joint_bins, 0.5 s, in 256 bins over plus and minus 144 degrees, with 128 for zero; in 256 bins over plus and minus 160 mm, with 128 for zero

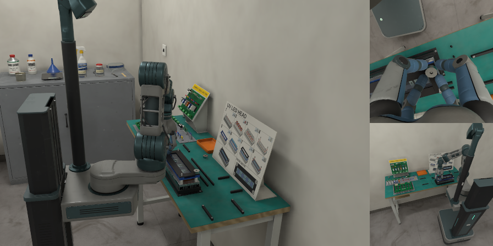R joints 7 -78 1 127 0 51 37, 320 254 99, 0 1 -100, 83 55 0, 29, tips 0 -23 157, 24 0 157, 0 25 158, -24 0 157. Torso joints 536. Base. Camera 92 -1200 792, 20 91 -36, 98 -20 3

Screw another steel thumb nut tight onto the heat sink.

129 127 129 127 128 128 72 47 128 127 128 128 128 128 128 128 128 128 128 128 128 128 128 128
